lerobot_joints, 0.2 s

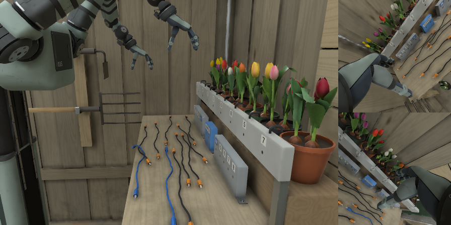R joints 131 -12 73 60 77 -12 -17, 551 83 1209, 0 0 -100, 100 0 0, 81, tips 13 -10 103, 18 89 104, 3 90 105, -11 90 102. L joints 151 -2 -70 134 -61 -5 -39, 365 399 1111, 0 0 -100, -100 0 0, 81, tips 13 10 103, 18 -89 104, 3 -90 105, -11 -90 102. Torso joints 798. Base. Camera 480 -832 1198, 2 97 -26, 100 -2 -1
{"right_j1.pos": 131.3, "right_j2.pos": -12.0, "right_j3.pos": 73.4, "right_j4.pos": 60.4, "right_j5.pos": 76.7, "right_j6.pos": -12.1, "right_j7.pos": -16.8, "right_grip.pos": 100, "right_thumb_x.pos": 12.5, "right_thumb_y.pos": -10.3, "right_thumb_z.pos": 103.3, "right_index_x.pos": 17.8, "right_index_y.pos": 89.0, "right_index_z.pos": 104.3, "right_middle_x.pos": 3.3, "right_middle_y.pos": 89.6, "right_middle_z.pos": 105.3, "right_ring_x.pos": -10.6, "right_ring_y.pos": 89.9, "right_ring_z.pos": 102.2, "left_j1.pos": 150.8, "left_j2.pos": -2.1, "left_j3.pos": -70.4, "left_j4.pos": 133.6, "left_j5.pos": -60.7, "left_j6.pos": -5.1, "left_j7.pos": -38.6, "left_grip.pos": 100, "left_thumb_x.pos": 12.6, "left_thumb_y.pos": 10.3, "left_thumb_z.pos": 103.3, "left_index_x.pos": 17.7, "left_index_y.pos": -89.0, "left_index_z.pos": 104.3, "left_middle_x.pos": 3.4, "left_middle_y.pos": -89.5, "left_middle_z.pos": 105.2, "left_ring_x.pos": -10.5, "left_ring_y.pos": -90.1, "left_ring_z.pos": 102.1, "t1.pos": 797.8, "forward.pos": 0.0, "left.pos": 0.0, "turn_left.pos": 0.0}

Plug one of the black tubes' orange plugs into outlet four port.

{"right_j1.pos": 131.5, "right_j2.pos": -11.1, "right_j3.pos": 73.9, "right_j4.pos": 61.8, "right_j5.pos": 76.9, "right_j6.pos": -11.7, "right_j7.pos": -16.3, "right_grip.pos": 100, "right_thumb_x.pos": 12.5, "right_thumb_y.pos": -10.3, "right_thumb_z.pos": 103.3, "right_index_x.pos": 17.8, "right_index_y.pos": 89.0, "right_index_z.pos": 104.3, "right_middle_x.pos": 3.3, "right_middle_y.pos": 89.6, "right_middle_z.pos": 105.3, "right_ring_x.pos": -10.6, "right_ring_y.pos": 89.9, "right_ring_z.pos": 102.2, "left_j1.pos": 151.1, "left_j2.pos": -2.7, "left_j3.pos": -70.7, "left_j4.pos": 134.3, "left_j5.pos": -60.7, "left_j6.pos": -5.2, "left_j7.pos": -38.9, "left_grip.pos": 100, "left_thumb_x.pos": 12.6, "left_thumb_y.pos": 10.3, "left_thumb_z.pos": 103.3, "left_index_x.pos": 17.7, "left_index_y.pos": -89.0, "left_index_z.pos": 104.3, "left_middle_x.pos": 3.4, "left_middle_y.pos": -89.5, "left_middle_z.pos": 105.2, "left_ring_x.pos": -10.5, "left_ring_y.pos": -90.1, "left_ring_z.pos": 102.1, "t1.pos": 797.8, "forward.pos": 27.0, "left.pos": 27.3, "turn_left.pos": 1.2}
